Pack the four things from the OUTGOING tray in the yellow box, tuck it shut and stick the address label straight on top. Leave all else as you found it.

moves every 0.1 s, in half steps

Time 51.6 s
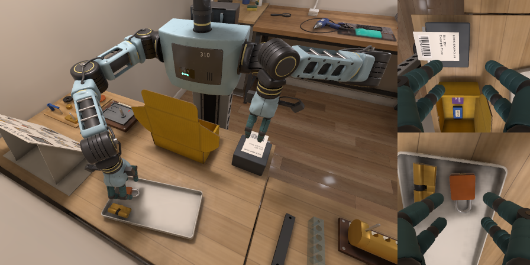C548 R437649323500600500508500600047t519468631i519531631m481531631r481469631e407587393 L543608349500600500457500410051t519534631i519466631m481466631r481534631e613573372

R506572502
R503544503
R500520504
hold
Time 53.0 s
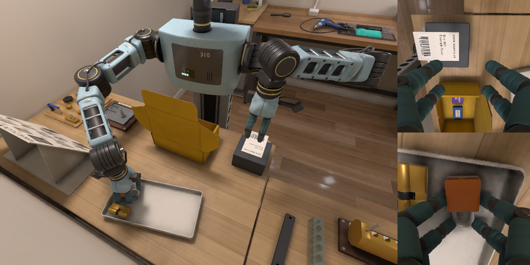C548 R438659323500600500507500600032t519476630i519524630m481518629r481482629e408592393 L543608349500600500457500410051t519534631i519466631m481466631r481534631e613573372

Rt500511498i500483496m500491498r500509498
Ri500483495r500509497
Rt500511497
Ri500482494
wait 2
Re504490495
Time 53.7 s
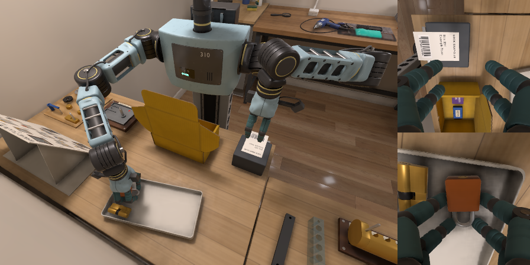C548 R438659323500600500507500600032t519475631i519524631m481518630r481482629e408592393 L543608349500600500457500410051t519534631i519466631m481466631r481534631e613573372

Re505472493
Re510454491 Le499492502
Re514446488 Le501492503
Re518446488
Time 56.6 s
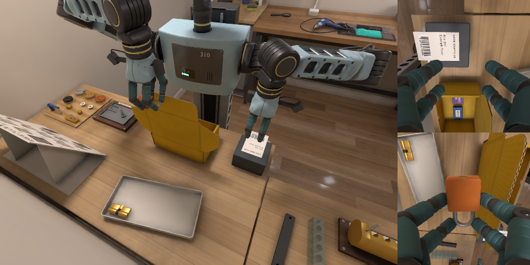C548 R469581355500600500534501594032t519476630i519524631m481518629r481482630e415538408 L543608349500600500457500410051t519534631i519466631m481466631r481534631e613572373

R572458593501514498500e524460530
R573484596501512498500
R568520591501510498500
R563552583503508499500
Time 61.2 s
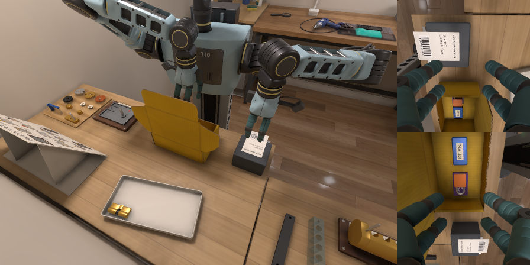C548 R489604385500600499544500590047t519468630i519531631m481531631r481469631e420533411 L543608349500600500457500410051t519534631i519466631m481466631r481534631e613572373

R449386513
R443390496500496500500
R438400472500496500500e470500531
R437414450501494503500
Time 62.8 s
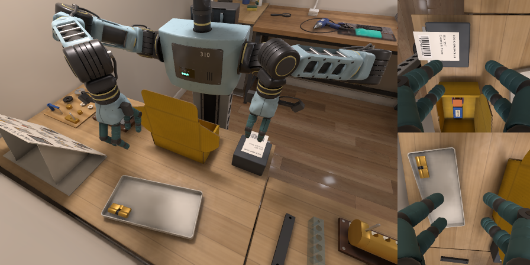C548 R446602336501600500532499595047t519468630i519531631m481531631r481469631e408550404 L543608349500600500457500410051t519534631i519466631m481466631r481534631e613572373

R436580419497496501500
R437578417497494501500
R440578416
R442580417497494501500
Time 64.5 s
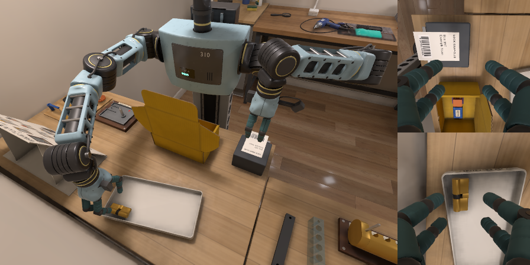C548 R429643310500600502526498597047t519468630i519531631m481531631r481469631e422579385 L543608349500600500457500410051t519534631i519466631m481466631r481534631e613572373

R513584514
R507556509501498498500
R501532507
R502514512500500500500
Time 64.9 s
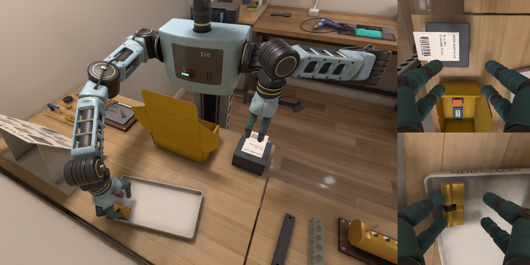C548 R431654311501600504524496597047t519468630i519531631m481531631r481469631e423585384 L543608349500600500457500410051t519534631i519466631m481466631r481534631e613572373

R505504519
R504500526
R505500528
R505498528t500500501
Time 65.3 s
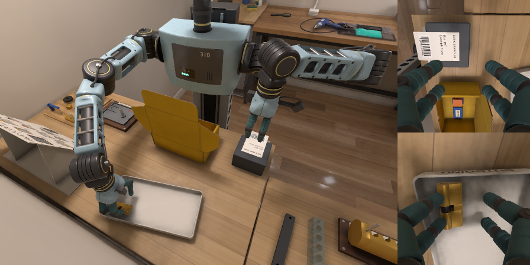C548 R432655314500600503524497597047t519468630i519531631m481531631r481468631e418583386 L543608349500600500457500410051t519534631i519466631m481466631r481534631e613572373

R504498526e480484511
R502498520t500501501e490486504
R501496509
R496494490497500501500r500501501
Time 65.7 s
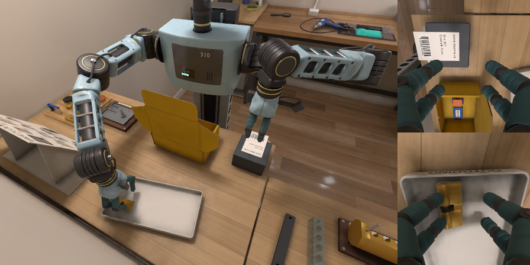C548 R433655318500600503524497597047t519468632i519531631m481531631r481468631e415580388 L543608349500600500457500410051t519534631i519466631m481466631r481534631e613572373

R491492475493500501500
R492494477493500501500
hold
Rt500500499r500500499
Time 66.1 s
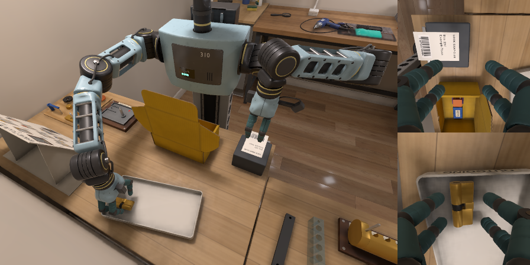C548 R432654314499600500525500597046t519469632i519531631m481531631r481469632e417581387 L543608349500600500457500410051t519534631i519466631m481466631r481534631e613572373

hold
hold
R501502503500498500500
R501506503500496500500
R501512503500492500500
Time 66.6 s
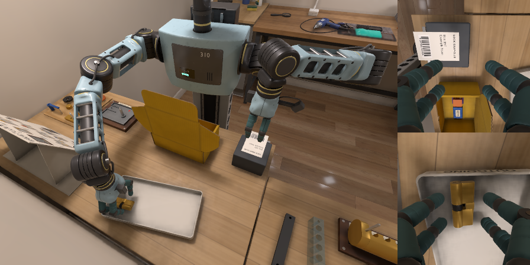C548 R432655313499600500523500597046t519469631i519531631m481531631r481469631e418581387 L543608349500600500457500410051t519534631i519466631m481466631r481534631e613572373

R501518503498492499500
R501518503
R499514502
R499508502
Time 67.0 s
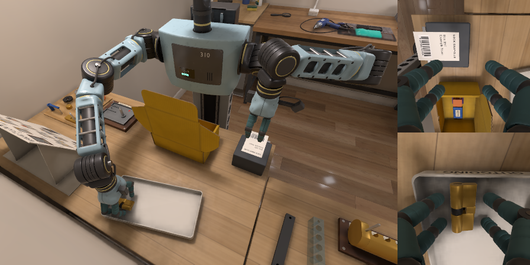C548 R432658313500600499520501598046t519469631i519531631m481531631r481469631e418583387 L543608349500600500457500410051t519534631i519466631m481466631r481534631e613572373

hold
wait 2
R498498504501500498500t500505500i500494500m500495500r500505500
R498498504503498499500t500511500i500488500m500489500r500511500
Rt500512500i500488500m500489500r500511500
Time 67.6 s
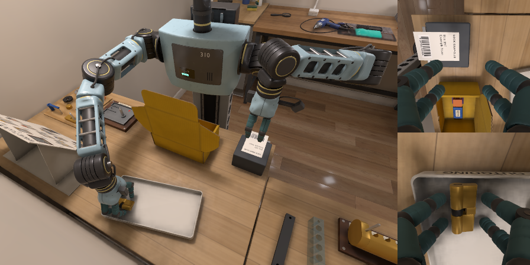C548 R432658313500600500520500598042t519471631i519529631m481529631r481471631e418583386 L543608349500600500457500410051t519534631i519466631m481466631r481534631e613572373

Rt500502500i500496500m500496500r500504500
Rt500506498i500488496m500489497r500512497
Rt500513495i500477491m500479492r500522492
Rt500517493i500472488m500474489r500527488
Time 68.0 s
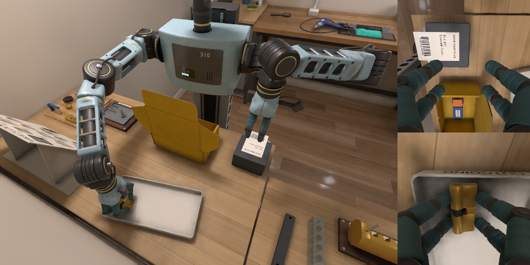C548 R432659313500600501519499598027t519478630i519522631m481522630r481478631e419583386 L543608349500600500457500410051t519534631i519466631m481466631r481534631e613572373

R498496504i500474488
R498488504
R498474504r500525489
R498448504500502500500t500514496i500477490m500477490r500523490
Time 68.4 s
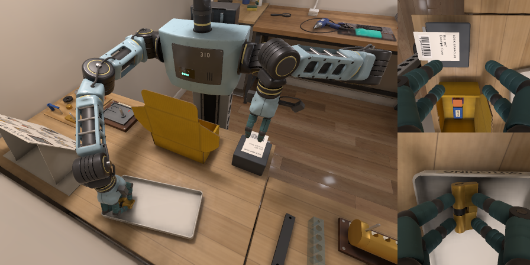C548 R432657313500600501519499598019t519482628i519517629m481517629r481482629e418583386 L543608349500600500457500410051t519534631i519466631m481466631r481534631e613572373

R501416509i500476489m500476489r500523490
R506392522498504499500
R510384539i500475488m500475488
R515386556500506500500
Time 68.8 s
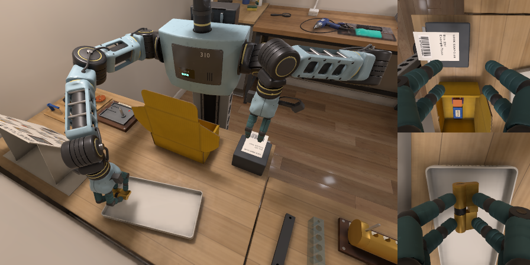C548 R433640316500600500521500598018t519484629i519518630m481518630r481484629e413572390 L543608349500600500457500410051t519534631i519466631m481466631r481534631e613572373

R523392570501506498500
R528396577503508499500
R534398579503508499500
R537398576
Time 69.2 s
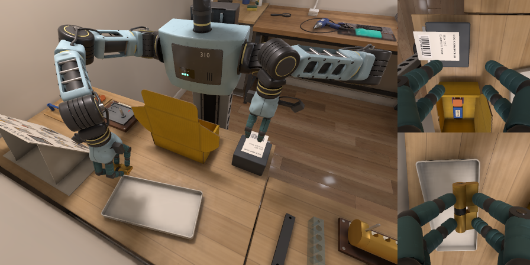C548 R438622328500600500525500597018t519484629i519518630m481518630r481484629e406560398 L543608349500600500457500410051t519534631i519466631m481466631r481534631e613572373

R541398574500506500500e489442541
R544398571500506500500e497444538
R545396569503508499500i500474487r500521491e502446536
R547398570503508499500
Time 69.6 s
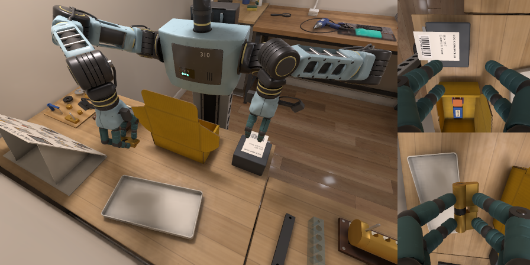C548 R445604341500600499529501596018t519484629i519518630m481518630r481484629e404550406 L543608349500600500457500410051t519534631i519466631m481466631r481534631e613572373

R547398570503506499500
R547402574503506499500
R548406577503506499500
R551414586500508500500
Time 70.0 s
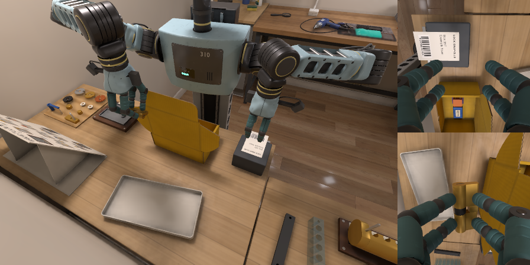C548 R454586353500600500533500594018t519484629i519518630m481518630r481483629e406542412 L543608349500600500457500410051t519534631i519466631m481466631r481534631e613572373

R552426593500508500500
R550450603e503466545
R547476611503506499500e496474546
R540510610503506499500e488484545
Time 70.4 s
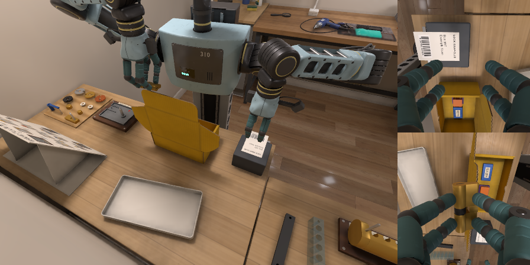C548 R463577370500600499537501593018t519483629i519518630m481518630r481483629e406536420 L543608349500600500457500410051t519534631i519466631m481466631r481534631e613572373

R536540604503508499500
R528572588
R524594573503506499500
R520610552
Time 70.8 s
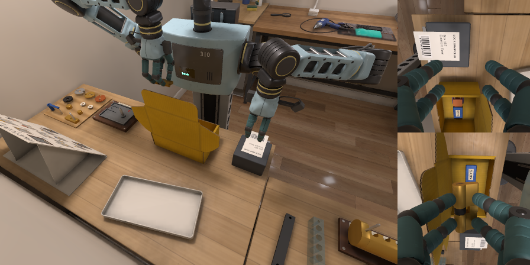C548 R468585385500600499540501592018t519483629i519518630m481518630r481483629e403536425 L543607349500600500457500410051t519534631i519466631m481466631r481534631e613572373

R517618533
R515624517501500498500e504516469
R512626507e510516461
R510626502m500474487r500520492e516516452
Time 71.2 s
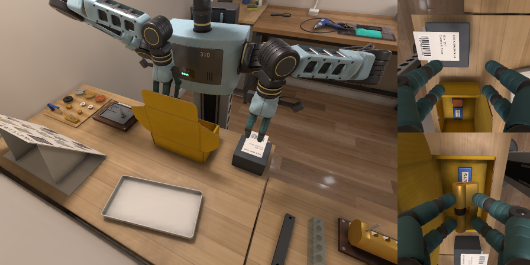C548 R471607390500600500541501591018t519483629i519518630m481518630r481483629e403538420 L543608349500600500457500410051t519534631i519466631m481466631r481534631e613572373

R507626499e521520444
R505626498e527524440
R503626499e531528437
R502622501e535532437
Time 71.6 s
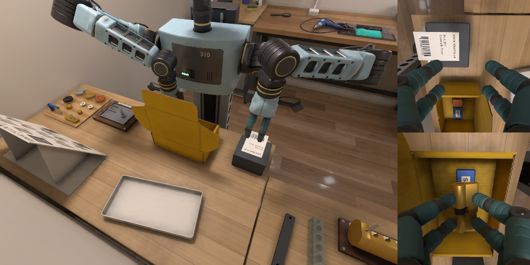C548 R473630389500600500541500591018t519483629i519518630m481518630r481483629e408542410 L543608349500600500457500410051t519534631i519466631m481466631r481534631e613572373

R499616502t500512495m500476488e536534439
R498598504e534532449
R498576504
R498550504
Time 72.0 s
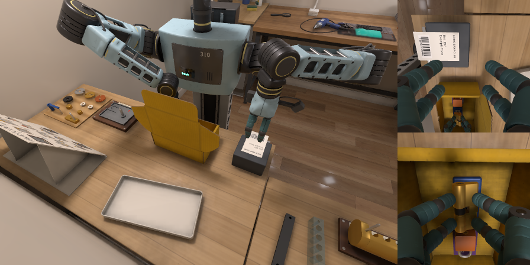C548 R473651389500600500541500591018t519483629i519518630m481518630r481483629e414548400 L543608349500600500457500410051t519534631i519466631m481466631r481534631e613572373

R500530504m500475487
R501514503
R499506502
hold
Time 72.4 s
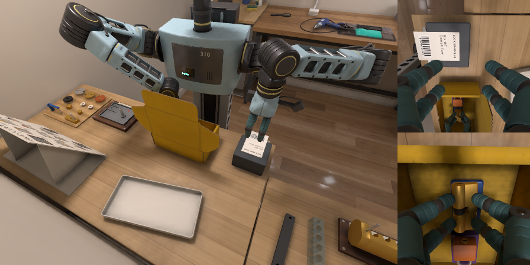C548 R473654389500600500541500591018t519483629i519517629m481517629r481482630e415549398 L543607349500600500457500410051t519534631i519466631m481466631r481534631e613571373

hold
R499498502
hold
hold
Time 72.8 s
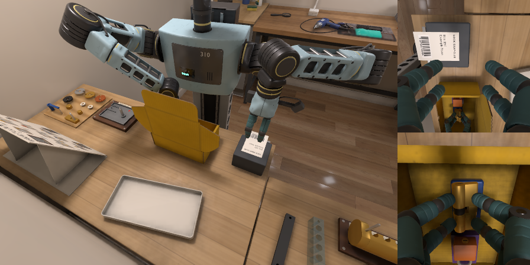C548 R473654389500600500541500591018t519483629i519517629m481517629r481482630e415550398 L543608349500600500457500410051t519534631i519466631m481466631r481534631e613572373

hold
R499500502t500508497i500484493m500484493r500513495
Rt500501499i500497499m500497499r500502499
Rt500498500i500502500m500502500r500498500
Rt500496500i500504500m500504500r500496500
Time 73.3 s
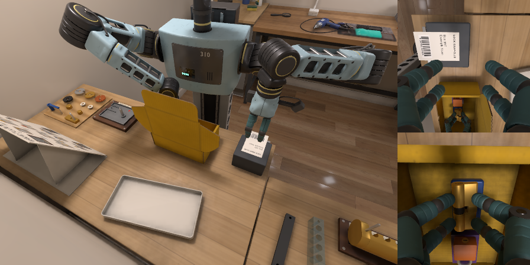C548 R473654389500600500541500591019t519482629i519517629m481517629r481481630e415549398 L543608349500600500457500410051t519534631i519466631m481466631r481534631e613572373

Rt500492501i500509501m500509501r500492501
Rt500492502i500511502m500511502r500491501
Rt500494502i500512502m500512502
Rt500496501i500506501m500505501
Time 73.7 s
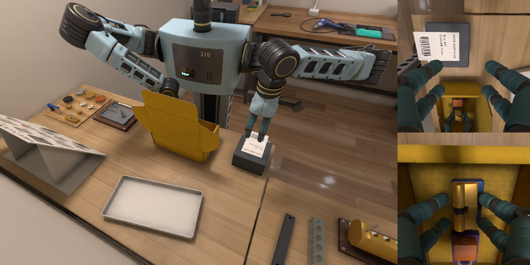C548 R473654389500600500541500591035t519474630i519526630m481526631r481474631e415549398 L543608349500600500457500410051t519534631i519466631m481466631r481534631e613572373

Ri500502500
hold
Ri500499500
hold
R499496502
R498488504
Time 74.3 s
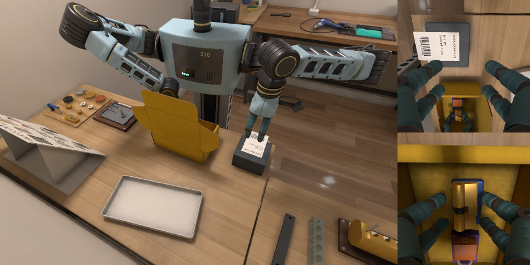C548 R473654389500600500541500591041t519471631i519529631m481530631r481472631e415549398 L543608349500600500457500410051t519534631i519466631m481466631r481534631e613572373

R498478504
R498470504
R499470502
hold
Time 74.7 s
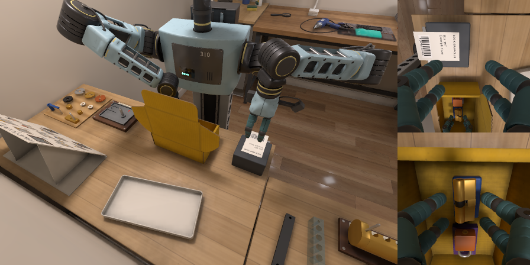C548 R473649389500600499541500591041t519471631i519529631m481530631r481472631e413547401 L543608349500600500457500410051t519534631i519466631m481466631r481534631e613572373

hold
hold
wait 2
R498482504 L493496497502500505500t500491500i500509500m500509500r500491500
R498462504 L484492487504500510500t500488500i500512500m500512500r500488500
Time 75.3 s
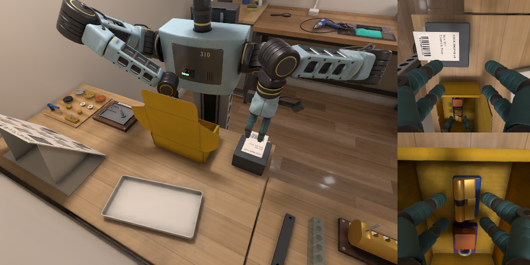C548 R473648389500600500541500591041t519471631i519529631m481530631r481472631e413547402 L543607349499600501457500410049t519532631i519468631m481468631r481533631e613572373

R498430504 L470486474509498521500t500488500i500512500m500512500r500488500
R498406506 L457480462511498531500t500498500i500502500m500502500r500498500
R495386511 L448478454515496537500t500496499i500507498m500507498r500493498
R490378520 L445476451516496539500t500496500i500505500m500504500r500495500
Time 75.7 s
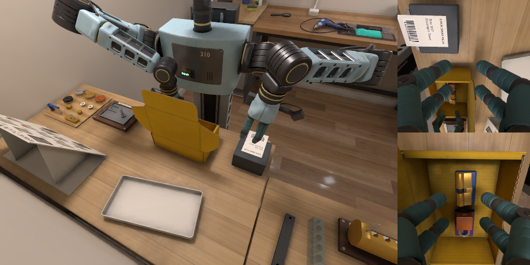C548 R473636389500600499541501591041t519471631i519529631m481529631r481472631e408542410 L537605344486599506457500410030t519523631i519477631m481477631r481523631e612571371

R481378529 L443476450517496542500r500496500
R474382537 L443476450516496544500t500500501i500501500m500500501r500500501
R460388539 L443476450514496543500t500496499i500506498m500506498r500494498
R444396540e449508589 L444476448515496541500t500498500i500503500m500502500r500498500
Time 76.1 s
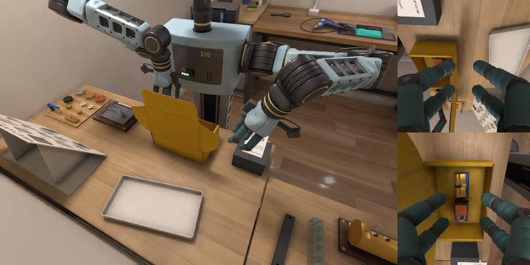C548 R468611395500600499541501591041t519471631i519529631m481529631r481472631e399540424 L525600334459589518460500409020t519519631i519482630m481481631r481519631e608570367

R423414533e442526593 L442476447515496541500t500495498i500507498m500507498r500493498
R406432523e439544589 L442478447517496542500t500501500i500498501m500499501r500502501
R390454510e440562581 L441478449517496542500t500502501m500498501r500502501
R380472497502502501500e446572571 L443480450517494542500
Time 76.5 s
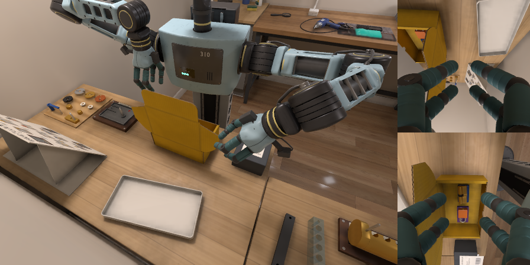C548 R453598399501600499541500591041t519471631i519529631m481529631r481472631e388547441 L515596324438574526461500408016t519517630i519485630m481484630r481516630e604569362

R374488486e456576559 L443478450514494543500
R373498477501504503500e466568549 L444478448514494543500
R376504470 L445478451515496541500
R379504462 L448482452516496539500
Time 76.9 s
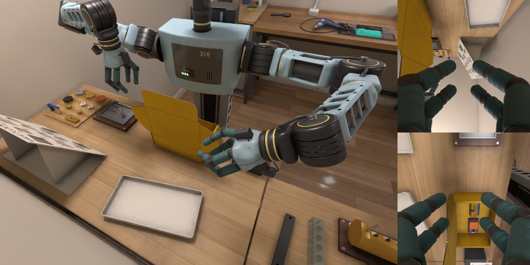C548 R431597395502600500543500590041t519471631i519529631m481529631r481472631e381560451 L504592315421554530464499407019t519518631i519483631m481482631r481518631e598571356

R383504459 L457486462513496531500
R389504460500502504500 L470490474508496523500
R409504468 L486492487505498513500
R435502479
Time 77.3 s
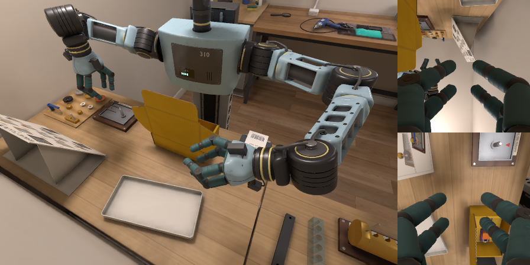C548 R411597388502600500543499590041t519471631i519529631m481529631r481472631e379566454 L498590309414539532465500406019t519518631i519483631m481482631r481518631e593574352

R465502490
hold
R497500501
hold
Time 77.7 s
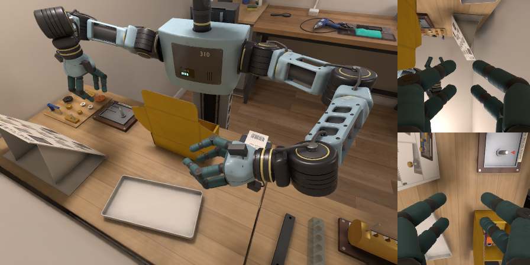C548 R407598386500600500543500590041t519471631i519529631m481529631r481472631e379567454 L498589309413538532465500406019t519518631i519483631m481482631r481518631e593574352

hold
B496501499
B486502496
B472505491
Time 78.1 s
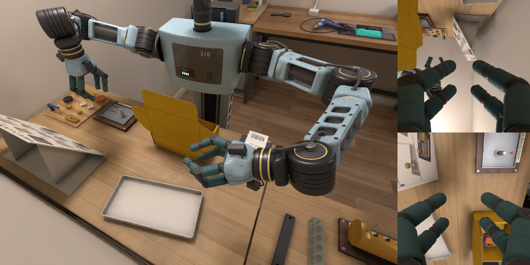C548 R407598388500600500544500590041t519471631i519529631m481529631r481472631e380567456 L498590310413538533465501406019t519518631i519483631m481482631r481518631e593574354

L504494512497500501500 B458508487
B448510484
B443511483
B442511483
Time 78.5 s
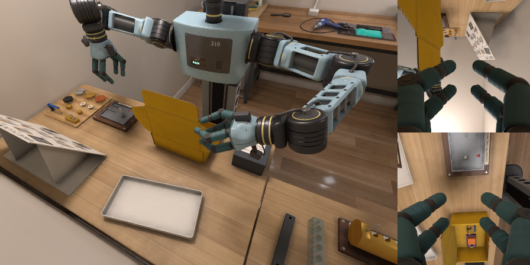C548 R418597416500600499548500587041t519471631i519529631m481529631r481472631e391567480 L504589333415538537460499408019t519518631i519483631m481482631r481518631e601574368

B446510484
B454509486
B465507489
B479504493
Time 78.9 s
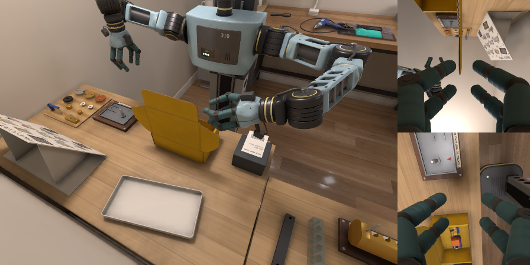C548 R426597435500600500552500586041t519471631i519529631m481529631r481472631e404567502 L509589349416538540457500410019t519518631i519483631m481482631r481518631e607574381

hold
L496502494
hold
hold
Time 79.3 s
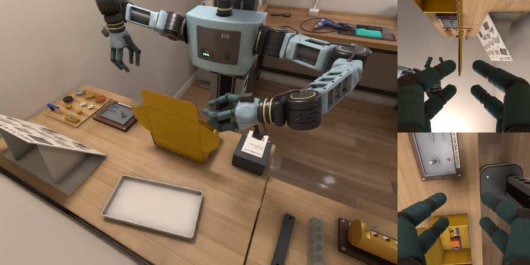C548 R425598434500600500552500585041t519471631i519529631m481529631r481472631e405567504 L508590348417538540457500410019t519518631i519483631m481482631r481518631e608574382

hold
hold
hold
hold
